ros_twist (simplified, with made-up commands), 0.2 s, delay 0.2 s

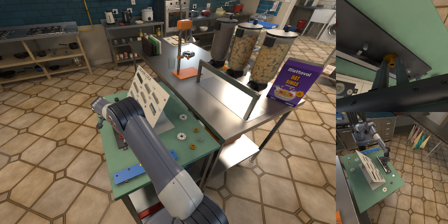R 738 147 34, 34 -19 -92, 48 88 -1, 15. Base. Camera 18 119 693, 67 -31 -67, -42 -91 0

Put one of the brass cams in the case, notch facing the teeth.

twist: {linear: {x: -0.004, y: -0.002, z: -0.002}, angular: {x: 0.00, y: 0.00, z: 0.00}}
gripper: {position: 0.000}
cmd_vel: {linear: {x: 0.000, y: 0.000}, angular: {z: 0.00}}
